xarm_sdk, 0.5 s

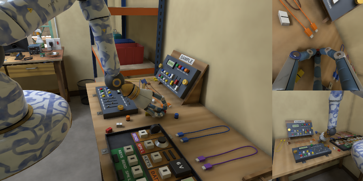R 591 113 21, 79 -9 -61, 20 -90 39, 11, tips 0 -12 146, 12 7 146, -11 7 146. Base. Camera 270 -465 426, 30 85 -43, 95 -32 1
arm.set_servo_cartesian([591.0, 112.5, 20.6, 147.5, -43.6, 36.1])
arm.set_gripper_position(64)
arm.move_thumb(0.0, -12.3, 145.7)
arm.move_index(12.5, 7.3, 146.3)
arm.move_middle(-11.5, 6.6, 145.9)
base.move(0.0, 0.0, 0.0)

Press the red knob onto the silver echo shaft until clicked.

arm.set_servo_cartesian([591.1, 112.8, 16.2, 147.5, -43.6, 36.1])
arm.set_gripper_position(0)
arm.move_thumb(0.0, -2.7, 141.4)
arm.move_index(-2.0, -0.3, 137.6)
arm.move_middle(0.5, 1.1, 139.7)
base.move(0.2, 0.0, 0.0)
